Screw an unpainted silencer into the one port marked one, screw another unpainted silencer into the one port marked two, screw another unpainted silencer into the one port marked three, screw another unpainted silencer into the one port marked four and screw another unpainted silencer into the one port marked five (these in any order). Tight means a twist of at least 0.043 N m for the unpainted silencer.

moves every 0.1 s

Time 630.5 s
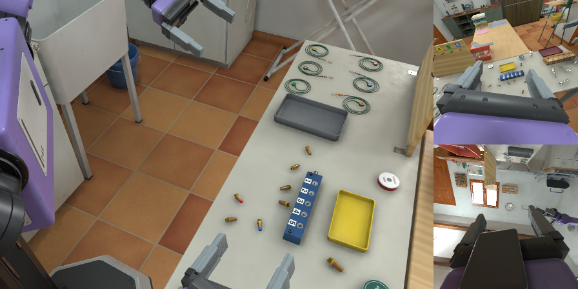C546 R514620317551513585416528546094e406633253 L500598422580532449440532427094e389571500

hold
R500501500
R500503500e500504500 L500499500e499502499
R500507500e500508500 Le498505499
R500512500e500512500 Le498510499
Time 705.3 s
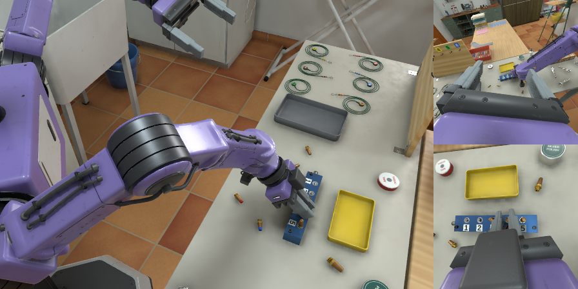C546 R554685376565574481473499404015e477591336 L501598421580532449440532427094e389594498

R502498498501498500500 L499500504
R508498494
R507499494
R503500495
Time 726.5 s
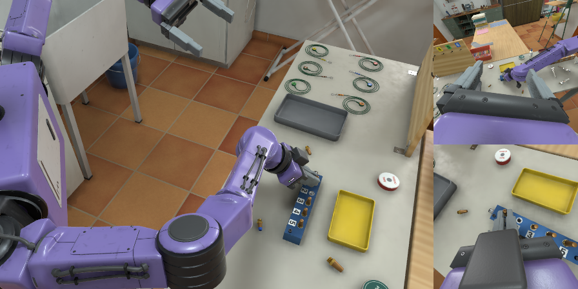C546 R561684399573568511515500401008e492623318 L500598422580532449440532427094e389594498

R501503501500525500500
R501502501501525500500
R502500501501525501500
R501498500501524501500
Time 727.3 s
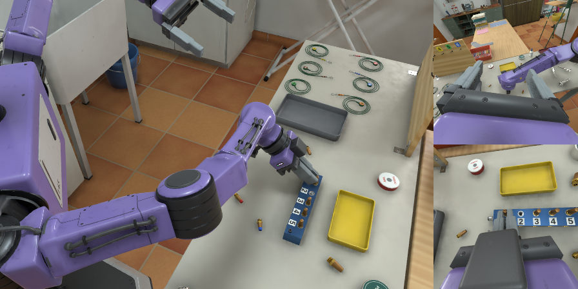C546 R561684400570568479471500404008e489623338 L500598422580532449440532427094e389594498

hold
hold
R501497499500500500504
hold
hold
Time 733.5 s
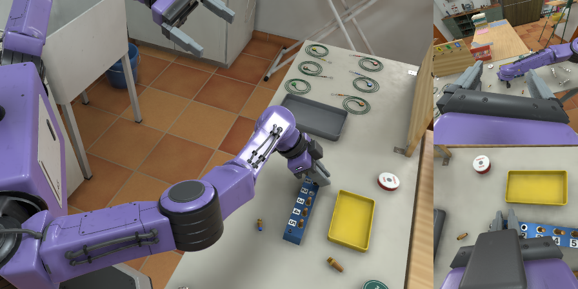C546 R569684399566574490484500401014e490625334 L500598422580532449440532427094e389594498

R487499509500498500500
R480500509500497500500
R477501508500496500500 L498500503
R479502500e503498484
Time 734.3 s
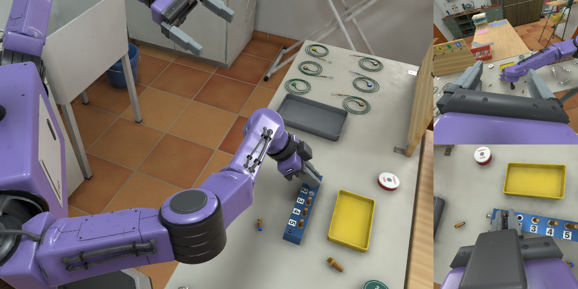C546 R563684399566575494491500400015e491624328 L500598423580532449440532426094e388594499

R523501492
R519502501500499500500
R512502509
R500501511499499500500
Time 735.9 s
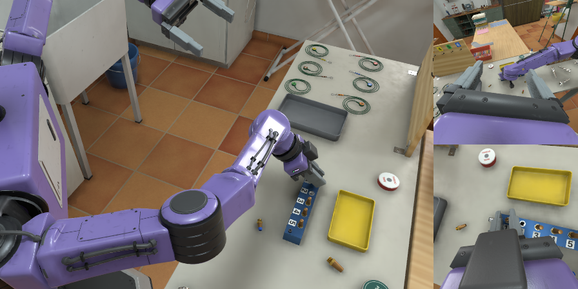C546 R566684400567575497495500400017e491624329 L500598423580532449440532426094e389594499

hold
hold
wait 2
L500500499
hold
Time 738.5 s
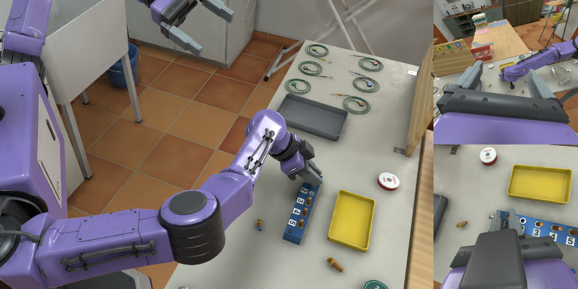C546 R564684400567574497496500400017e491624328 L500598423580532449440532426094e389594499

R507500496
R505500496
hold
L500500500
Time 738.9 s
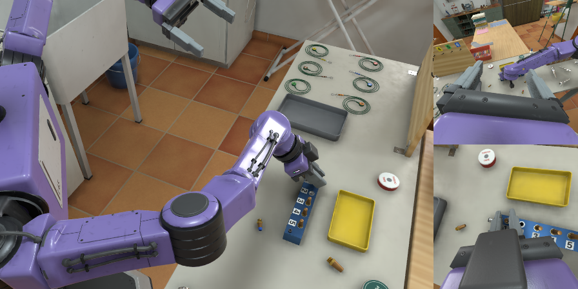C546 R566684399567574497495501400017e491625328 L500598422580532449440532427094e389594498

R499499500
hold
hold
hold
R500502500500496500500
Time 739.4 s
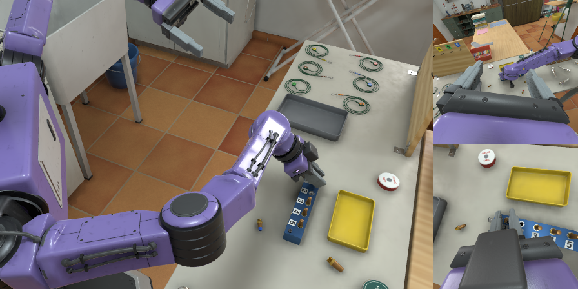C546 R566684399567574497495501400017e491625328 L500598422580532449440532427094e389594499

R499503501500493500500
R499503501
R500502501500496500500 L500500499
R500501500
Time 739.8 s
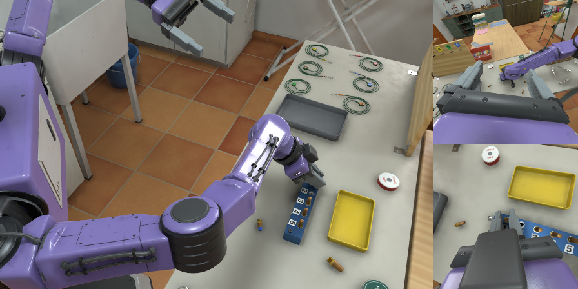C546 R566685399567574502502501400017e491625326 L500598422580532449440532427094e389594499

hold
hold
R500500500500500500483
hold
hold
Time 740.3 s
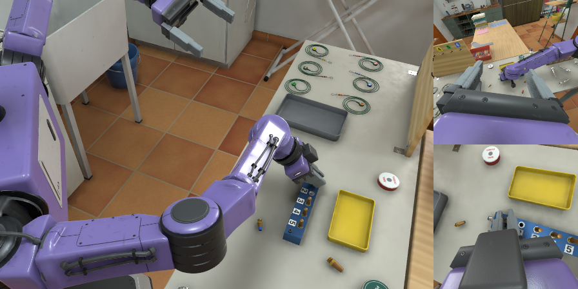C546 R566685399567574502502500400011e491625326 L500598422580532449440532427094e389594498

hold
R500500499500501500500
R500500499500507500500
R500500498500514500500
R500500498500519500500
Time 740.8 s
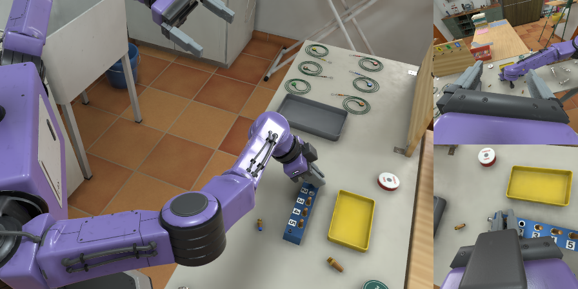C546 R566685399567574495493500400011e491625328 L500598422580532449440532427094e389594498

R500500498500520500500
R500500498500521500500
R500500498500520500500
R500500499500514500500
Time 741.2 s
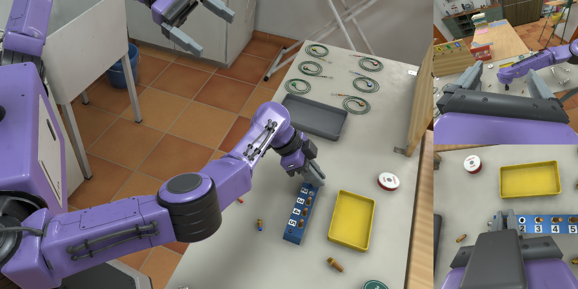C546 R566685398564574480470500405012e489625338 L500598422580532449440532427094e389594498

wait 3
R500500500
hold
hold
R500500500500501500510
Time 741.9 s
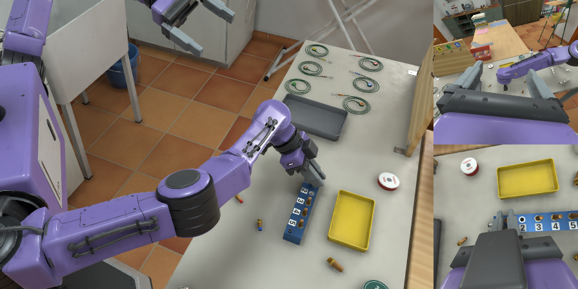C546 R566685398563574478467500406012e489626340 L500598422580532449440532427094e389594498

R500500500500501500505
hold
hold
hold
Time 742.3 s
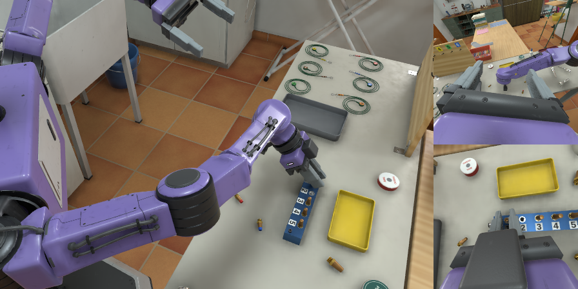C546 R566685398563574477466500406017e489626341 L500598422580532449440532427094e389594498

R497495500
R495490501501501499500
R493485505506505497500
R492483510512511494500
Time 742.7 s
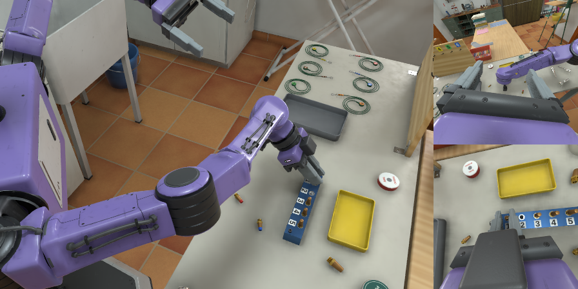C546 R564682399564574478463504407017e489624340 L500598422580532449440532427094e389594498

R492486515521518491500
R494490518528524488530
R496494519532527487500
R497497519534528487500e501512502
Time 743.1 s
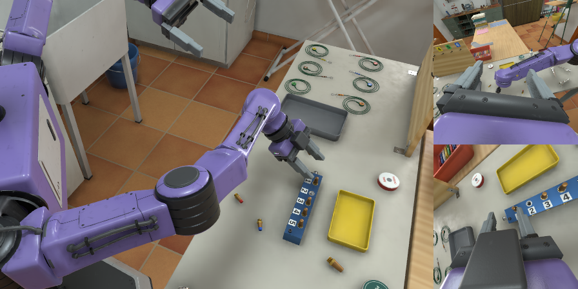C546 R562678405568571483443537427047e488624340 L500598422580532449440532427094e389594498

R497499519535528487500e501516502
R497500519536527488500e501515502
R498501520537527489500e499515501
R499501520538526490500 Le499498499
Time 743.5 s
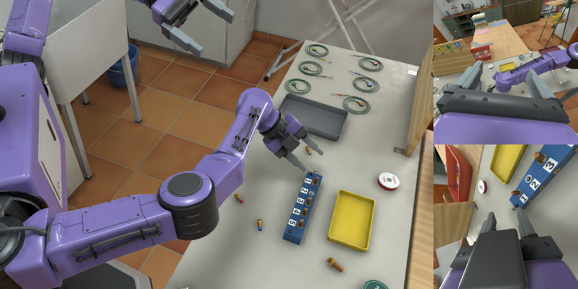C546 R561678412573567489433568470047e489629341 L500598422580532449440532427094e389594498

R499502520539525491500
R499502519539525492500
R499504518539524493500
R500504518540524494500
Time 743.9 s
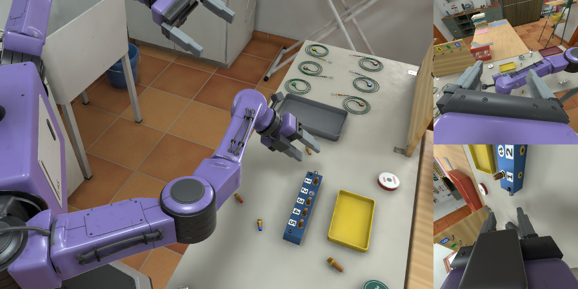C546 R561679418577563497439576523047e488634342 L500598422580532449440532427094e389593498

R501505518540523495500e498523504
R501505519541523496500e496524503
R501506519541522497500
R501506519542521498500
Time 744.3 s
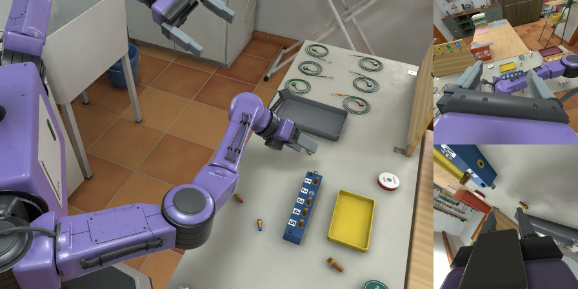C546 R561681425581559505455555570047e487641344 L500598422580532449440532427094e389594498

R502508519542521499500 L500500500
R503509518541520500500
R504510517537517501500
R504511514531514501500
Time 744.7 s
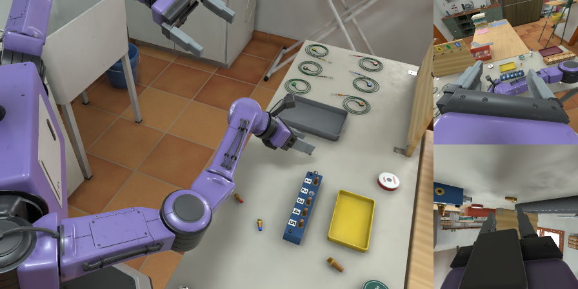C546 R563684431583555513474516595047e485648346 L500598422580532449440532427094e389593498

R505510510522510501500
R505510507514506500500
hold
R502504501503501500500
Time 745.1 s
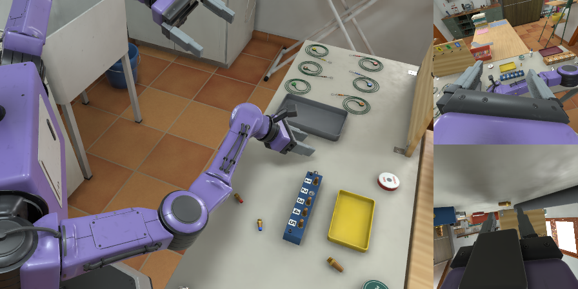C546 R564687433583553515482501598047e483652349 L500598422580532449440532427094e389593498

hold
hold
hold
R504503501500499500494
R508508502500498500500
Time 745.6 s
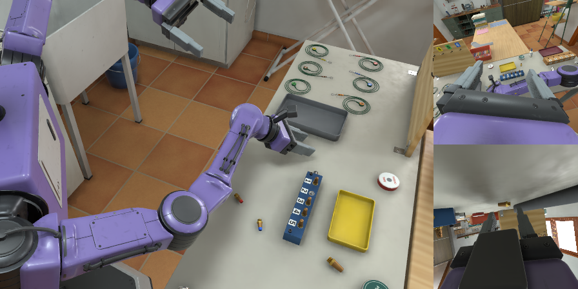C546 R565688433583553516481500598041e483652349 L500598422580532449440532427094e389593498

R510511502
R508512502500498500500
R506510501
R503507501
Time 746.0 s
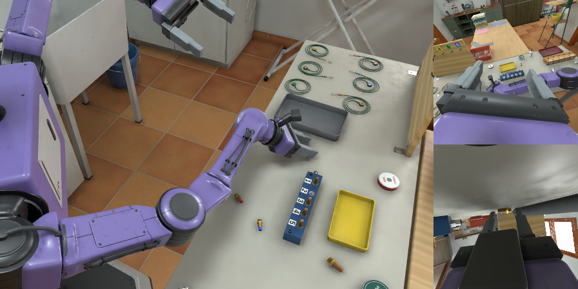C546 R568691434583553518479500598041e481653351 L500598422580532449440532427094e389593498

R502504500
R501503500
hold
hold
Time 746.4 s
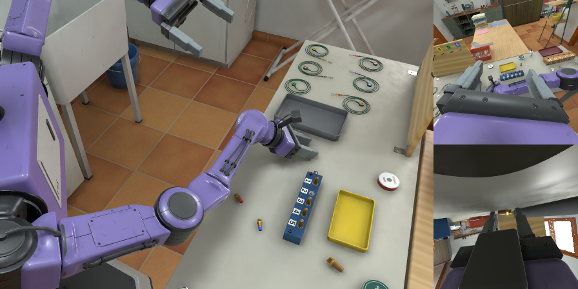C546 R568692434583553518479500598041e481653352 L500598422580532449440532427094e389593498

R501503500500500500493
hold
R501503500500500501493
R501503499500500501493
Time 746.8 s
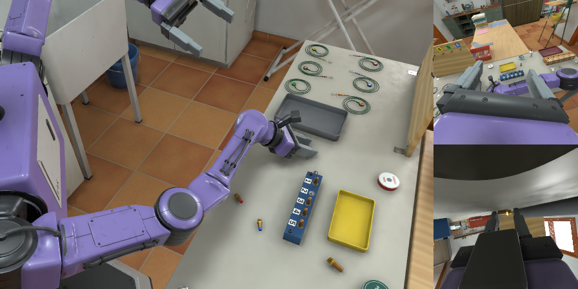C546 R568692434583553518479500598028e481654352 L500598422580532449440532427094e389593498

hold
R502503499500500501493
hold
R502503500500500501493
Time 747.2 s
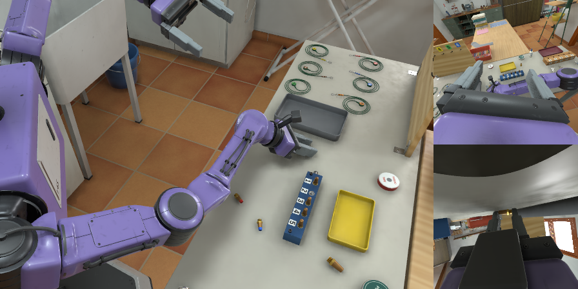C546 R568692434583553518479500598027e481654352 L500598422580532449440532427094e389593498

hold
R501503500500500500500
hold
hold
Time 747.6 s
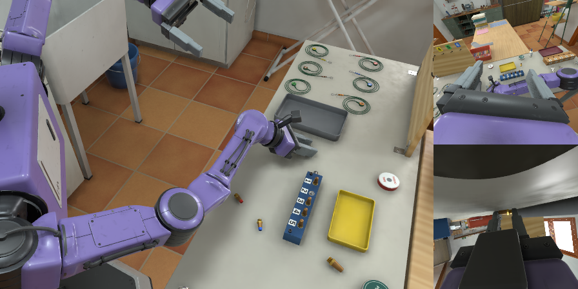C546 R568692434583552518479500598027e481654352 L500598422580532449440532427094e389593498

hold
R499500498500501501500
R495496495500502501500
R485493487500505501500e508503483
R474491480500508500500
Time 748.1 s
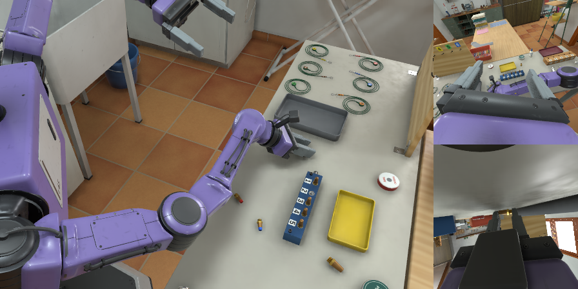C546 R565691432583553516482500598027e482654349 L500598423580532449440532427094e389594498

R460492469500512500500
R450494462500515500500
R445498458499517500500
R445501458499518500500
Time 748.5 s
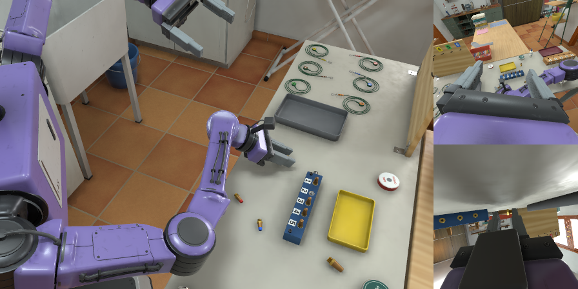C546 R548689420585553502497499600027e487653337 L500598422580532449440532427094e389593498

R454504465499516501500
R465506474500512501500
R480508484
R491507492500504500500
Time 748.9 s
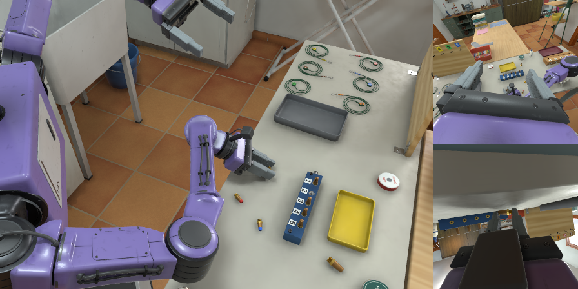C546 R537691412584553492510499600027e488651333 L500598422580532449440532427094e389593498

R497505497
R499503500500501500513
hold
R500500500
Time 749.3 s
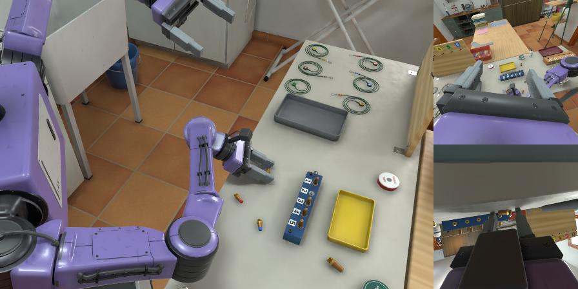C546 R537692411584553491511500599040e488651333 L500598422580532449440532427094e389593498

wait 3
R498495500
R495490500500498500500
R494486499500490500500e504499483
R494487498499481501500e504505465
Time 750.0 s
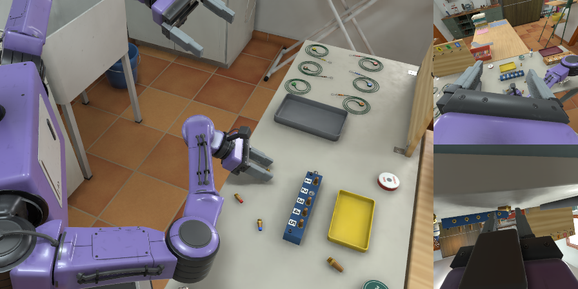C546 R536689412585553494508500600040e489650332 L500598422580532449440532427094e389593498

R496490496499469502500e502511445
R498493496500459502500
R499496495500454502500
R498497495500452502493
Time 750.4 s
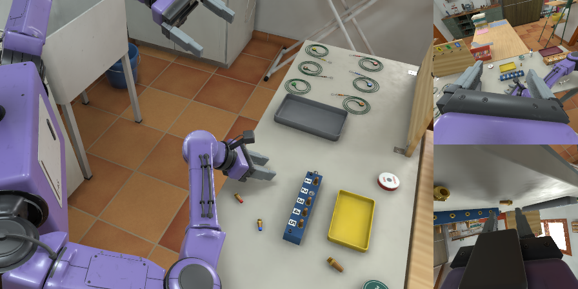C546 R535687410579555527467500594040e488654312 L500598422580532449440532427094e389593498

R498498496499452502500
R498498497500454501493
R498498497500458501500
R499498497501464501500
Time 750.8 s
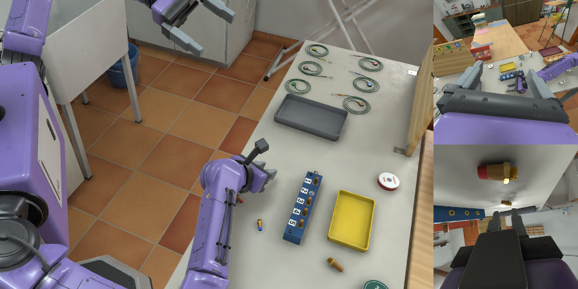C546 R534687409553558562424501565026e485652294 L500598422580532449440532427094e389593498

R500498497501469501500e498485485
R501499498500473501500
R502500499500475501500
R502501499500477500500
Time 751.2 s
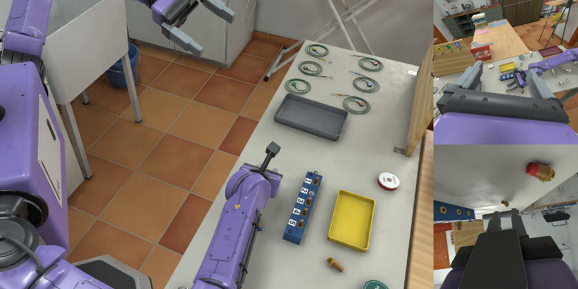C546 R534687408529559576407500536026e484647290 L500598422580532449440532427094e389593498

R501500499500480500500
R500501500500483500500
R499501501500487500500
R499502502500491500500
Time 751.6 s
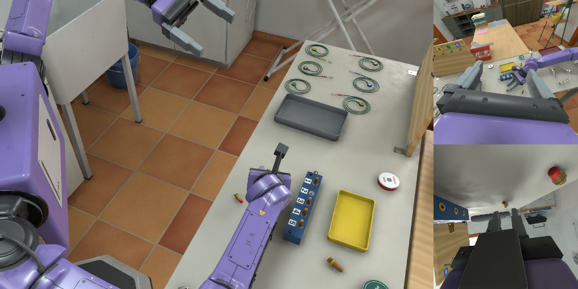C546 R534687408513559580401500516026e485648292 L500598422580532449440532427094e389593498

R500502501500495500500
hold
hold
hold
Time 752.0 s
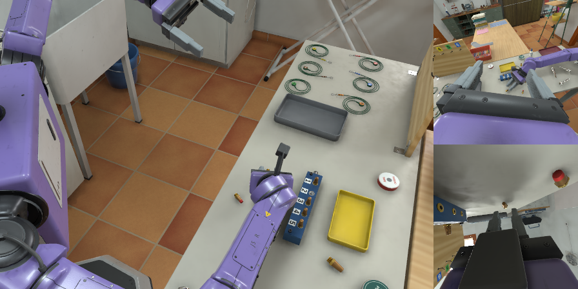C546 R534687408509559580401500511026e485648293 L500598422580532449440532427094e389593498

hold
R500504504500500500494
R501508507
R501512509500499500500
R501512509
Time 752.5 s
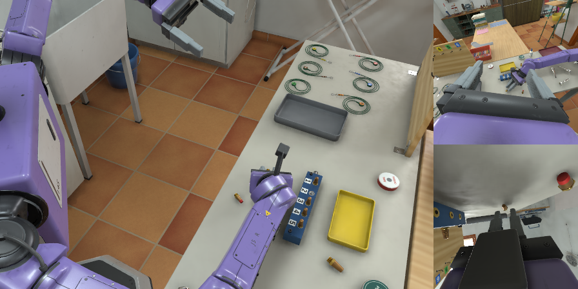C546 R534690410509559580401500511020e486649295 L500598422580532449440532427094e389593498

R501510506
R501507503
R501505501
R500503500
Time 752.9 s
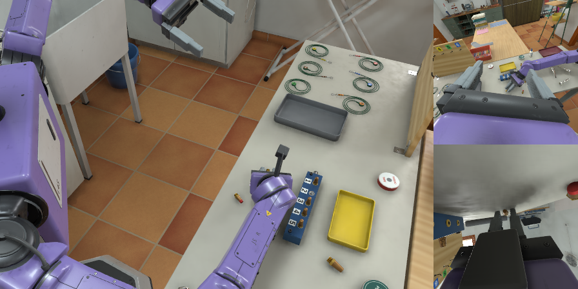C546 R535692412508559581401500510020e486651297 L500598422580532449440532427094e389593498

hold
hold
R500503500499500500493
hold
R500503500499500500493
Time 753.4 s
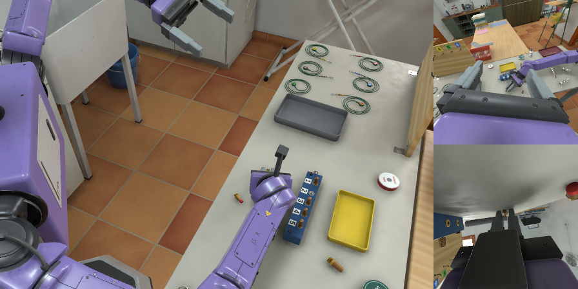C546 R534692412508559581401500510014e486651297 L500598422580532449440532427094e389593498

R501503500500500500495
R502503500500500500496
hold
R501503500499500500497
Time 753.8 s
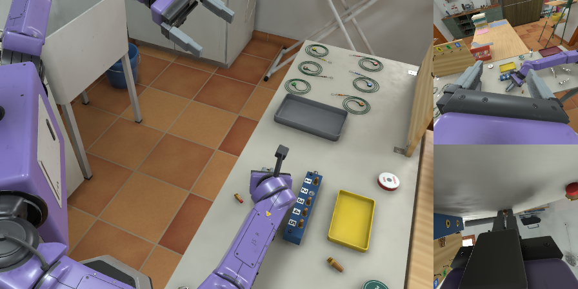C546 R534692412508558581400500510009e486651297 L500598422580532449440532427094e389593498

hold
R501503500499500500497
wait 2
R502499500499500498500
R503496499499499495500
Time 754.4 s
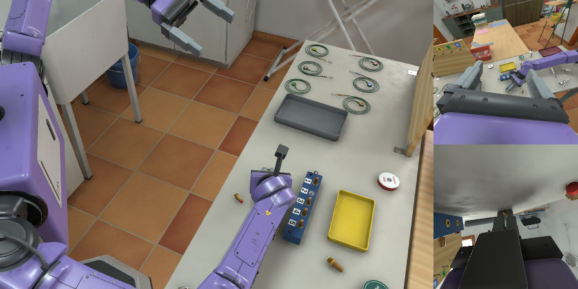C546 R535692412508559580400501510008e486651297 L500598422580532449440532427094e389593498

R505492496497497487500
R507489494495495479500
R510488491492492470500
R511488489489490464500
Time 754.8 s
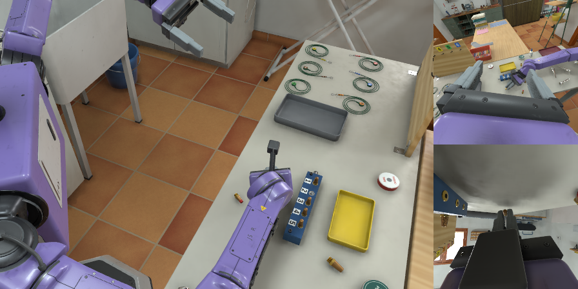C546 R537689410519561577404527502008e486647295 L500598422580532449440532427094e389593498

R514489488485488461500
R514489488483487461500
R514490488480487462500
R514490487477486463500e502482500
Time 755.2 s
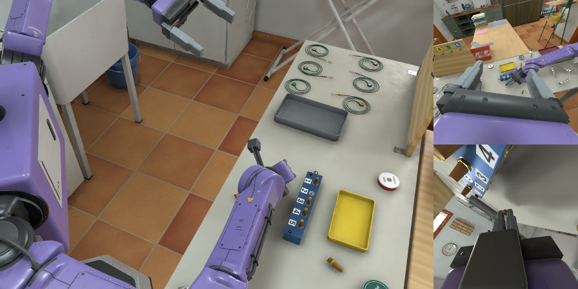C546 R542685405536564568426564479008e487640293 L500598422580532449440532427094e389593498

R515491487475486465500e502479501
R515491487473486467500e503478505
R515491487471485469500e503476507
R515492487469485471500
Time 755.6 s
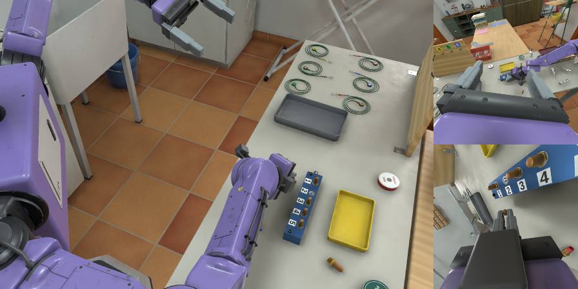C546 R547682401551567555461574446008e488633294 L500598422580532449440532427094e389594498

R515493487467484473500
R515494487465484475500
R515494487464483478500
R515495486463483481500
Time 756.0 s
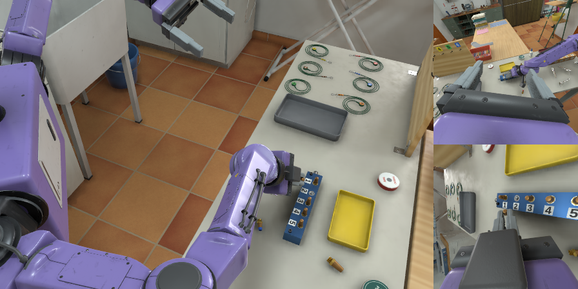C546 R552680397561569538494552415008e489623299 L500598422580532449440532427094e389594498

R515497486462482484500
R515499487462482486500
R513503489466484490500e500482524
R510507491473487493500
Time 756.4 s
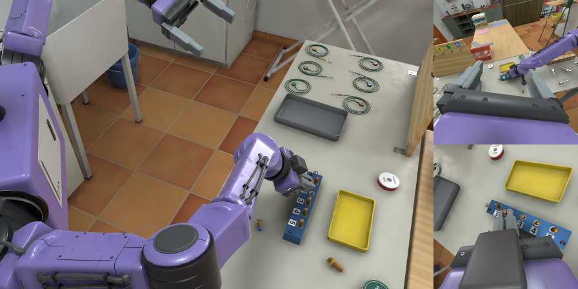C546 R557681392566572521518512402008e489614307 L500598422580532449440532427094e389594498

R506509494482492496500
R503508497
R501505499
hold
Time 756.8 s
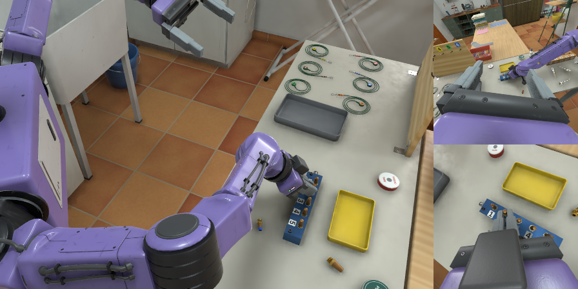C546 R558683391567573516523500403008e489613311 L500598422580532449440532427094e389594498

hold
hold
R500501499
R499502499
R499503499
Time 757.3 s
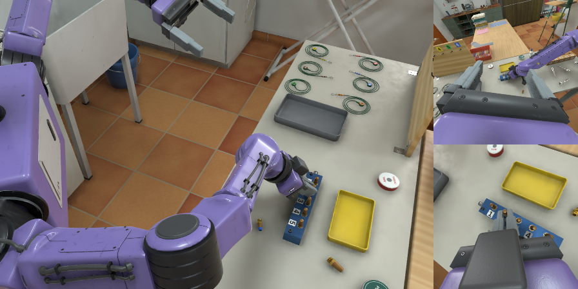C546 R558684391567573516523500403008e489614311 L500598422580532449440532427094e389594498

R499504500
R500503500
R500503500500501500500
R500502500500508500500
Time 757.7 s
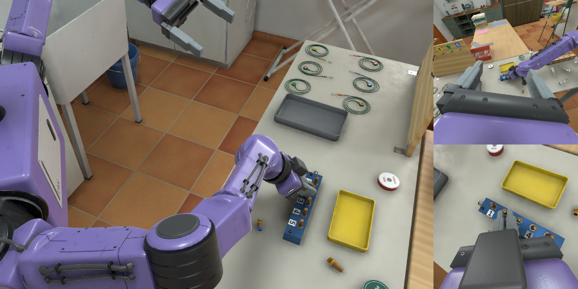C546 R558684391567572515522500402008e489614311 L500598422580532449440532427094e389594498

R501502500500516500497
R501502501500522501500
R501502501500524501500
R501502501501525501500
